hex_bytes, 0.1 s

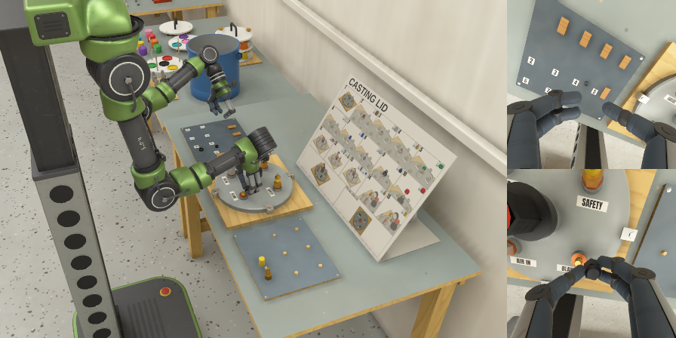R -14 1072 1315, 0 100 0, 61 0 -79, 15, tips 0 -16 144, 12 17 147, -12 15 146. L -118 1016 1690, 0 100 0, 69 0 -73, 26, tips 0 22 129, 12 -21 131, -12 -21 131. Base. Camera 1987, 0 60 80, 100 -1 0

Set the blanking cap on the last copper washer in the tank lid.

7FF7E68127F37EF7DAFEC800800800800800800800800800800800800800800800CB0800800800800800800800800800800800800
